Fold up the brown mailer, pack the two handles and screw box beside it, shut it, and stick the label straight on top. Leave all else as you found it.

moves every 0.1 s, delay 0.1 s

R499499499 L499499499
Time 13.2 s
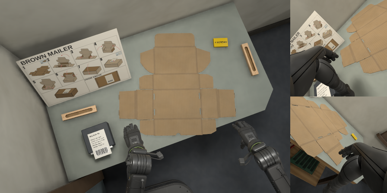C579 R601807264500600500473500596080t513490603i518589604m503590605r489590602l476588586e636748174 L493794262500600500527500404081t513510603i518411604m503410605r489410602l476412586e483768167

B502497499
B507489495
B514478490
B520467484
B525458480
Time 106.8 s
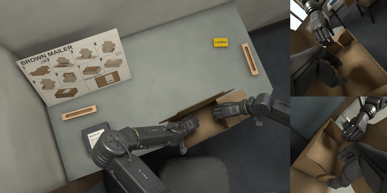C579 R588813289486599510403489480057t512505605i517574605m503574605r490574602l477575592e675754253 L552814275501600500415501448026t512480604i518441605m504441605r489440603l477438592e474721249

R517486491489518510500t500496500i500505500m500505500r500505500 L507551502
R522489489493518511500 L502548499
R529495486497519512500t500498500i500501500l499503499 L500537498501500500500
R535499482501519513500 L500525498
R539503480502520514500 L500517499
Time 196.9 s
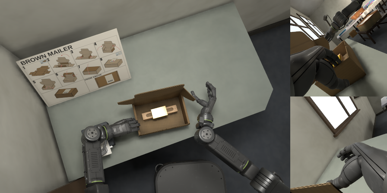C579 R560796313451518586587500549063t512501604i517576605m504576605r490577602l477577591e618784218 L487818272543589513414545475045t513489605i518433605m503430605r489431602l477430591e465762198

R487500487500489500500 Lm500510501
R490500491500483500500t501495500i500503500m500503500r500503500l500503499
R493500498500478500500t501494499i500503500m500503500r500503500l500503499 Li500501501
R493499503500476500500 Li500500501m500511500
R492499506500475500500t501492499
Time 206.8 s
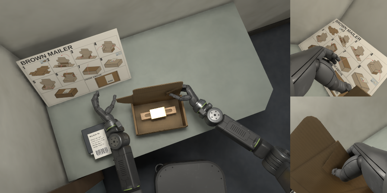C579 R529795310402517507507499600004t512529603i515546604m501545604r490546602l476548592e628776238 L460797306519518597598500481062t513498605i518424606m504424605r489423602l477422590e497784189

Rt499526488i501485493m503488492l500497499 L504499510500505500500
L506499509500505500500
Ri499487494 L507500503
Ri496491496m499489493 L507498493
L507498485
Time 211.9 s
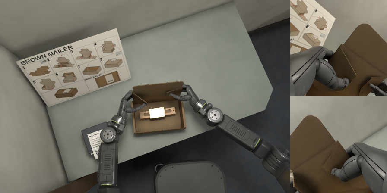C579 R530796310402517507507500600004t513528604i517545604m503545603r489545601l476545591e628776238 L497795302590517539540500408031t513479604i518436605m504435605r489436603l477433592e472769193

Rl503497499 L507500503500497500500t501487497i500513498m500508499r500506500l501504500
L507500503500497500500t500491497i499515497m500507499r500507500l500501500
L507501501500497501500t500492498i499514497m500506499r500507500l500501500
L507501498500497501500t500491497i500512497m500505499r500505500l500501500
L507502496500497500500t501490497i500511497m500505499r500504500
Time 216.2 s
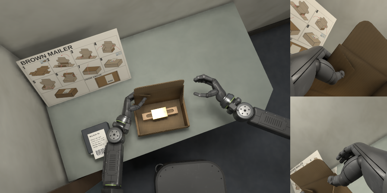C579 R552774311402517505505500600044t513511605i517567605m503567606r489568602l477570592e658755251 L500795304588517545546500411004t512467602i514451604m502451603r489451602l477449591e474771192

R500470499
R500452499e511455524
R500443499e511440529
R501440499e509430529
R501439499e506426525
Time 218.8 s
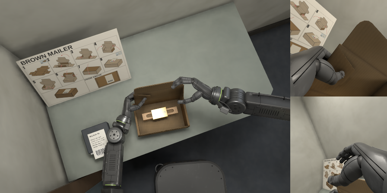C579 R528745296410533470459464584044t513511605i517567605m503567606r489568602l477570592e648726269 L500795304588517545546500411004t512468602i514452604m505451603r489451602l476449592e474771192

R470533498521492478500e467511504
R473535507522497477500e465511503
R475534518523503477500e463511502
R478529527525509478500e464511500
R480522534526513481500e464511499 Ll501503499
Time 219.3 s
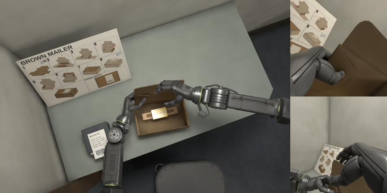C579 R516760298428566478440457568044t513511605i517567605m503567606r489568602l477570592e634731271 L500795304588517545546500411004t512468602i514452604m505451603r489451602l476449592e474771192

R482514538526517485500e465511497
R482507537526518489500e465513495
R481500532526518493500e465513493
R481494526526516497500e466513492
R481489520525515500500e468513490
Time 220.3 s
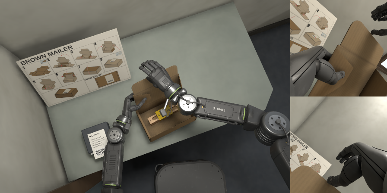C579 R501758321445565552459425551044t513510605i517567605m503567606r489568602l477570592e608739266 L500796304587517545546499411003t513468603i514452603m503454601r490455601l477452592e474771192

R492485499513504504500t500501500e485505493
R494488498509503504500t500499500 Lt499475488
R497492498506502503500
R499495498
hold
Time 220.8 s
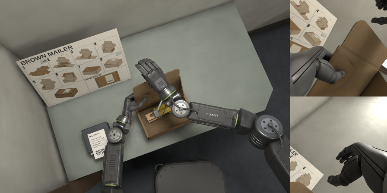C579 R497753321445554564466416541043t513511605i517567605m503567606r489568602l477570592e602741263 L500796304587517545546500411003t513468603i515452604m504453602r490455601l477453592e474771192

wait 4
R502499498
R503498498
Lt498476488m500508496r500502499
hold
hold
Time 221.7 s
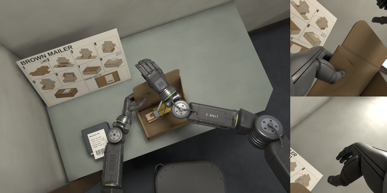C579 R498753321445553565466415541044t513511605i517567605m503567606r489568602l477570592e603742263 L500796304587517545546500411003t513468603i515452604m503454602r490455601l477453592e474771192

R501509499t500502500i500498501m500497500r500498500l500498500
R500517498t500504499i500498500m500498499r500496500l500495500 Lm501506496
R500517498t501515498i500492499m500496499l500496500
Rt500501500i500499500m500499500
Rt500510499i500494500m500496500
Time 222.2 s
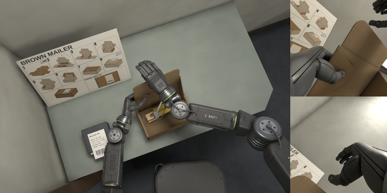C579 R497757321445553565466415541031t513519604i517562605m503564605r489564602l477566592e602744262 L500796304587517545546500411003t513468603i515452604m503454602r490455600l477453592e474771192

Rt499496501i500501500m500499500
hold
Rm500501500
R500501500500497500500t500497500
R498505502500490500500
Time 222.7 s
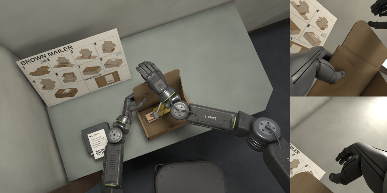C579 R497757321445553565466415541033t512517605i517563605m503563605r489564602l477566592e602744262 L500796304587517545546500411003t513468603i515452604m503453602r490455600l477453592e474771192

R497510503501485500500
R496512504501481500500
R499512500500484500500
R503507493499489499500
R507503487499495500500
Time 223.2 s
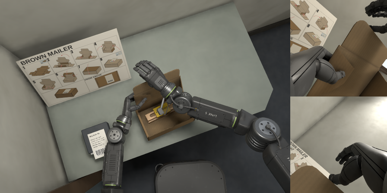C579 R495761322434552554459415532035t512515604i517563605m503563605r489564602l477566592e602745261 L500796304587517545546500411003t513468603i515452604m503453602r490455600l477453592e474771192

R509501482500498501500 Lt497475488r500503499
R509502481501500502500
R509504481502500503500t500494500
R509507482
R509511482t501489501
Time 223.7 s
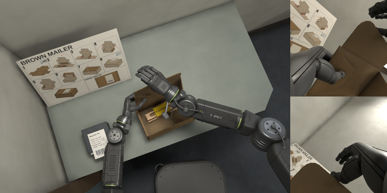C579 R498761316431552551458414531028t512522604i517563605m503563605r489564602l477566592e607747262 L500796304587517545546500411003t512469604i515453604m503454602r490455601l477453592e474771192

R509515481500500500500t501487501e512510497 Li502516493
R510519480499501499500t501483501e514510497
R512523478498501497500t501480501e516508499 Li503517492r501505497
R514522476497501495500t500481500e518506500
R517516478494501492500t500485499i500503500m500503500r500503500l500502500 Lt499477488i503519490
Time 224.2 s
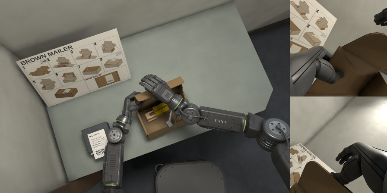C579 R501766308432554550457416532035t514515605i517563605m503563605r489564602l477566592e613750262 L500796304587517545546500411003t511468603i514452604m503452602r490454601l477453592e474771192

R520510482491503489500t499490499 Lt499476488i502517492m501507497r500504498
R518508487489504486500t499489499i500505500m500505500r500505500l500504500 Lt499474487i501514493
R511509491487504484500r500503500l500504500
R504510494486503483500t500489499i500505500m500505500r500505500
R500511496486503482500r500503500l500502500 Lt500473487i498508497
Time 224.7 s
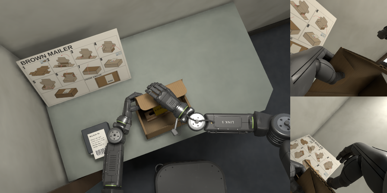C579 R508771302444569545446428544048t513507604i517568605m503568605r489568602l477570592e619744266 L500796304588517545546500411004t511470604i519454604m503454602r489454600l477453592e474771192

R498511498487503483500t500486499i500505500m500505500r500505500l500503500 Li498506498
R497510500488503485500e479466508 Li498508497l501500500
R497508502490503489500t501486498i500505500m500505500r500505500l500503500e482476504 Li499511495
R497506503492503492500t501490498e486486501
R498504502495502495500t501494499l500503499e490496499
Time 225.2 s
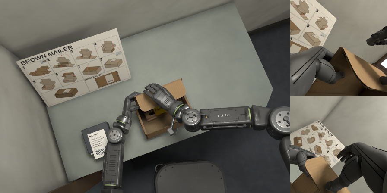C579 R508776301463587533435450557064t512497604i517574605m503574605r489575602l477574592e613731270 L500796304588517545546500411004t511469604i519453604m503453602r489454601l478453592e474771192

Rt501499499l500503499
Rt501501500
Rt501504500
Rt501505500
Rt502505500
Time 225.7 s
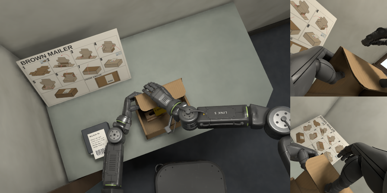C579 R507778302468590529433456561068t512495603i517576605m503576605r489577602l477578591e610729270 L500796304588517545546500411004t511469604i519453604m503453602r489454601l478453592e474771192

hold
Rt501503500
Rt500503500 Lt500475488r501505497l499500500
R502500498500501500500 L502500497
R504501496t500502501e502507499 L503500494
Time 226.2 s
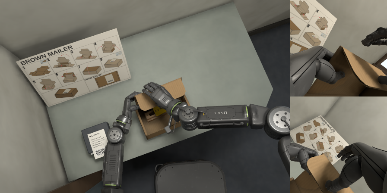C579 R507777302468590529433456560062t514502603i517576605m503576605r489577602l477578591e610729270 L500796304587517545546500411004t512469604i519452604m503453602r490455600l477453592e474771192

R505502493500502500500t500502501e504511498 L504500491
R506503492e506515497 L504500490
R507503492501502500500t498502500 L504500489
R507504493501502500500 L504500489
R506503495t498501500 L504500492
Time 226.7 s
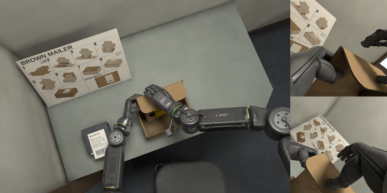C579 R509778299468590530434457562060t514504604i517577605m503576605r489577602l477578591e612733269 L501795301587517545546500411004t512469604i519452604m503453602r490454600l477453592e474771189

R504502497500501501500 Lt500475488r501505497l501500499
R502501499t497500500 L501501497
hold
Rt496499500
Rt496499501
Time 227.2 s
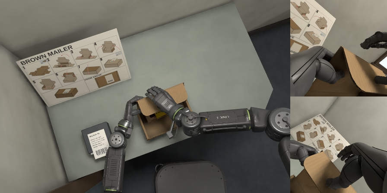C579 R510779298469590530436456563059t514505604i517577605m503576605r489577602l477578591e613734269 L502795300587517545546500411004t512469604i519453604m503453602r490453600l478452591e474771187

L501501499500498500500t500483493i498508496m500505497r500503498
R500500500 L502501498500495500500t500496499i500502500m500501500r500501500
R499500500 L503502497500492500500t500501500i500499500m500499500r500499500l500499500
R498500500t498498500 L505502496500490500500t500501500i501499500m500499500r500499500l500498500
R498500500501499500500 L504501495500490500500t499501500i500498500m500498500r500498500l500498500
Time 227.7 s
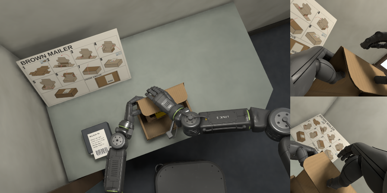C579 R510779298469590530436457563060t511504605i517577605m503576605r489577602l477578591e613734269 L502796299586517549550500413006t512470604i519451605m503452603r490452601l478452591e475772186

L499500494500492500500t499502500i500498500m500498500r500498500l500497500
Rt500501500 L493500492t500508500i500493500m500492501r500493500l500495500
Rt501502500 L489500491t500515500i500485500m500488501r500485501l498486500
L487499491t501520499i499484500m500483501r500486501l499485500
Rt502501500 L486499492t501517498i499490500m500489501r500489501l500486499
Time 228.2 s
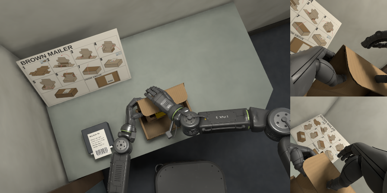C579 R509779298469590530435456562061t511502604i517577605m503576605r489577602l477578591e613734269 L500796297581517557558500418024t512480604i519443605m503443604r490443601l477443592e477773181

L485499491t500512499m500495501l500493500
L478499488t500505500l500498500e493494492
Rt502500500 L471500484t500496501i499500500e492492490
L466500482t500493501e492492489
Rt502500500 L469500482501502502500t500493501e495494491
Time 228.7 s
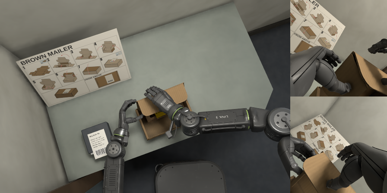C579 R509779298469590530435456562061t512502604i517577605m503576605r489577602l477578591e613734269 L491796292580517557558500418049t513494604i518433605m503432605r490432602l477430591e474770176

L480502485504506507500
L493504488507510512500
Rt502501501 L501505490509513516500
L505506491510515517500
L505506491510515518500
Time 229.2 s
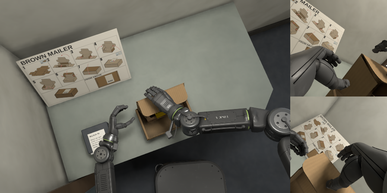C579 R509779298469590530435456562062t512502604i517577605m503576605r489577602l477578591e613734269 L485797287583523551550511414044t513489605i518433605m503432605r490432602l477430591e475770176

L506506491510515518500
L506506491510515518500
Rt502501500 L506506490510515518500
L506506490510515517500
L506506490510515517500
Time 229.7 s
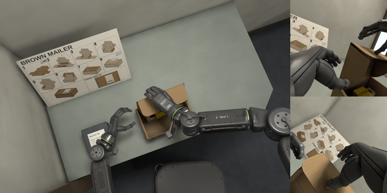C579 R509779298469590530435456562062t513502605i517577605m503576605r489577602l477578591e613734269 L487801283585538537525533409044t513489605i518433605m503432605r490432602l477430591e475771179

L506505491510515517500
L506505491510515518500
Rt502501500 L506506490510515518500
L507506490510515518500e491494506
L507506490510515518500
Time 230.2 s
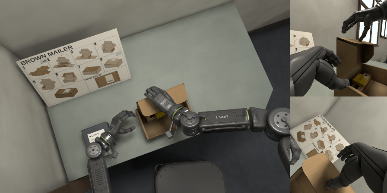C579 R509779298469590530435456562062t513502605i517577605m503576605r489577602l477578591e613734269 L489804279580555526495549413044t513489605i518433605m503432605r490432602l477430591e474771182

L506505490510515518500
L507506490509515518500
Rt501501500 L507506490509515518500
L507506490510515517500
L507506489510515517500
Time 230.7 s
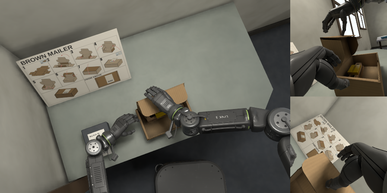C579 R509779298469590530435456562062t513502605i517577605m503576605r489577602l477578591e613734269 L491807275568571519464554424044t513489605i518433605m503432605r490432602l477430591e471768183

L507506489510515517500
L507506489510515518500
L507506489510515518500
L507506489510515518500
L507506489510515517500
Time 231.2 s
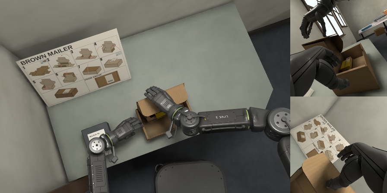C579 R509779298469590530435456562062t513502604i517577605m503576605r489577602l477578591e613734269 L493811271552584517436551443044t513489605i518433605m503432605r490432602l477430591e469766183

L507505490509514516500
hold
Rt500501500 L503501497
hold
L501500499
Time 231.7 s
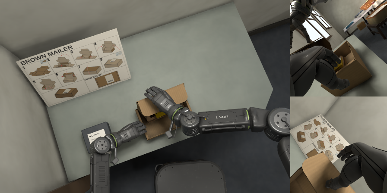C579 R509779298469590530435456562061t513502604i517577605m503576605r489577602l477578591e613734269 L495813268538590519419543460044t513489605i518433605m503432605r490432602l477430591e467764182

hold
hold
L501503499
Rt501500500 L501507499
L500514499
L501519499
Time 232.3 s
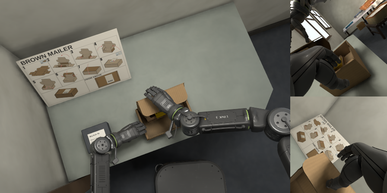C579 R509779298469590530435456562061t513503604i517577605m503576605r489577602l477578591e613734269 L495814268538590519419543460044t513489605i518433605m503432605r490432602l477430591e467765182

R503503493500501500500 L501517499
R507507484 L501510499500500501500
R510514475500503500500
R512519472500504501500 Li500501501
R513524471500507501500e504523491 Lm501504502
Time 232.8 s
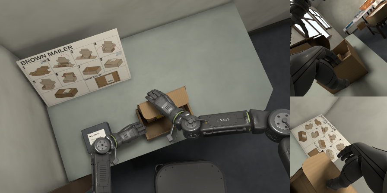C579 R511780294469590531436457563061t512503604i517577605m503576605r489577602l477578591e614736268 L494818267539590520419544460046t513489605i517431605m503429604r490432602l477430591e469767183

R514527472500509501500t501499500 Lm501505502
R513529474500511500500 Li500503500
R512532477500512500500t500498500 Lm500506501
R509532483499511499500i500497501 Li500503500m500507501
R507532490499509499500e492520487 Li500503500
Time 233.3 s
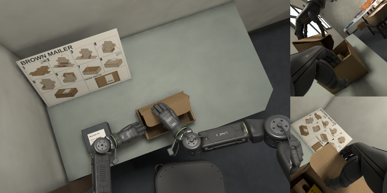C579 R516791283473590534444456571063t513502604i517579605m503577605r489577602l477578591e615747264 L494818268539590520419544460046t513489605i518431606m504429605r490432602l477430591e469767184

R505530494499506499500i500497501 Lm500507501
R504527495i500497500 Li500504500m500508502
R503524496i500499500
R503521497t499503501 Lm500508501
R502518498t498504501 L502508500m500509501
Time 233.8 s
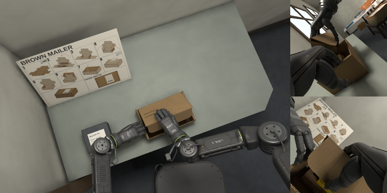C579 R518802279477591535450458576065t514498604i517576605m503577605r489577602l477578591e613754259 L494818268539590520419544460045t513489605i518432606m503430605r490432602l477430591e469767184

R502516498500500500500t498504501i501500500
R505514495499500499500t499508501i500497500m500499500r500495500l500495501
R509512489497500498500t499511501i500494500m500497500e504504498 Li500502499m501509500
R512511482e507504498 Lm501510500
R513509476t500507500m500496500r500499500e509510495
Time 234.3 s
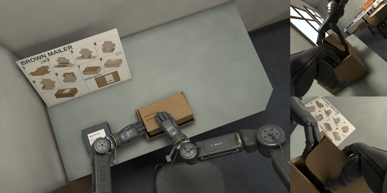C579 R520808276478591534450459576062t514502605i518578605m503577605r489573602l477574592e614757257 L494818268539590520420544461045t513489605i518433605m504431605r490432602l477430591e469767184

R512507476i500494501r500499500e510515490 Lm500510500
R510509478t499496499i500498500m500499500r500503500e509518487
R507511484r500503500l500502500e507516487 Lm499511500
R505513490i500495501m501496500r500502500e505515487 Lm499511499
R503514493t500498500i500492501m501492500r501500500e503514487 Li500500501m499512499
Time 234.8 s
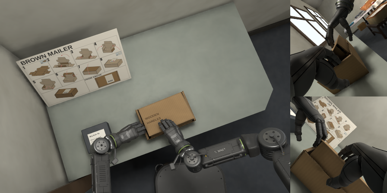C579 R524811269478591534450460576065t513504604i517583604m503583605r489578602l477574592e617761254 L494818268540589521420545461044t513489605i518434605m504430606r490432602l477430591e469767184

R502515495i500489502m501489501r501498500l500503499e503513487 Li500499501
R502516496i500487502m501487501r501496500e501511489 Lm499512498
R502516496i500486502m502486500r501496500 Li500499500
R501505499m501492499r500498500 Lm500513498
R500494499 L501507499i500499500
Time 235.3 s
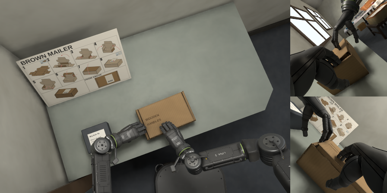C579 R525816267478592534450460577059t513502604i517573606m504574605r490577602l477578591e618766249 L495818268540589520420545461044t513489605i517433606m503432605r490432602l477430591e469767184

R500484500m500498500r499500500 L500496499
R500479500i501503500m500504501e505502499 L500481499e488488495
R500482500i500505500m499506501e505504497 L501476499
R501489499i500505499m499505500e504504496 Lm500501500
R502494498500500500500i500503499e501502498 Lm500492501
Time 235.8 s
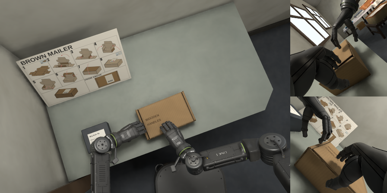C579 R524812267479592533449461577058t513502604i518573606m504573605r489577602l477578591e620767249 L494814268538590519419543460039t513489605i518432606m503442604r490432602l477430591e467764182

R502498499 Lm500490501
Ri500501500m500501500 L501499499
hold
hold
R507500501
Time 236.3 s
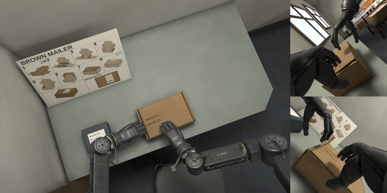C579 R524810267479592533449461577061t513502604i518576605m503576605r489577602l477578591e620767249 L495812268538591519419542460044t513489605i518432606m503433605r490432602l477430591e466763182

R514501503
R520501506
R521502506
R515504505
R508507502
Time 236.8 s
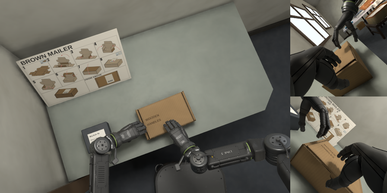C579 R529811269479592533449461577061t513502604i518576605m503576605r489577602l477578591e625767249 L495812268538591518419542460044t513489605i518432606m503433605r490432602l477430591e466763182

R504510500
R502511498
R501511498
R501510498e497501498
R501510499e497501499
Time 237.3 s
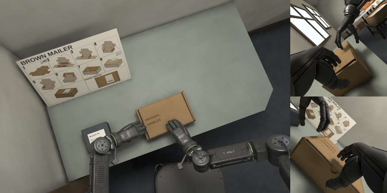C579 R531815269479592533449461577061t513502604i518576605m503576605r489577602l477578591e627768248 L495812268538591518419542460044t513489605i518432606m503433605r490432602l477430591e466763182

R501508498e497501499
R501500499e499500501
R501489499e501497503
R501481499e502495506
R501479500e502494506
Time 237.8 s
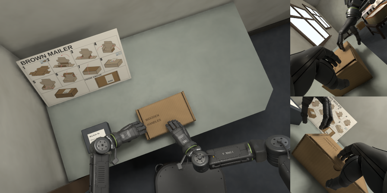C579 R531816269479592533449461577061t513502604i518576605m503577605r489577602l477578591e626768248 L495812268538591518419542460044t513489605i518432606m503433605r490432602l477430591e466763182

R501484499e501495505
hold
hold
hold
hold
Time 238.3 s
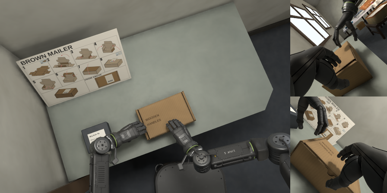C579 R531811269479592533449461577061t513502604i518576605m503577605r489577602l477578591e627767250 L495812268538591518419542460044t513489605i518432606m503433605r490432602l477430591e466763182

R503507494
R504513490
R504516490
R503514493
R502512497
R502511498
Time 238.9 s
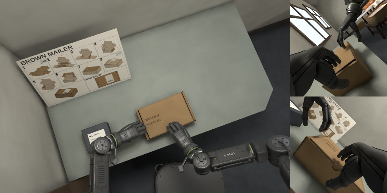C579 R532815267479592533449461577061t513502604i518576605m503577605r489577602l477578591e627769247 L495812267538591519419542460044t513489605i518432606m503433605r490432602l477430591e466763182

R501511498
R501509498
R501507498
hold
hold
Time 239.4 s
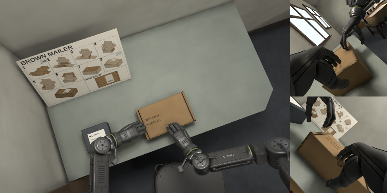C579 R532819266478592533450461577062t513502604i518576605m503578605r489577602l477578591e627770246 L495812268538591518419542460044t513489605i518432606m503433605r490432602l477430591e466763182

Rm501498500
Rm501497501
hold
R501500499m501496501
R501498499
R501496499
R501494499m501496500e499496505
R501493499m500497500
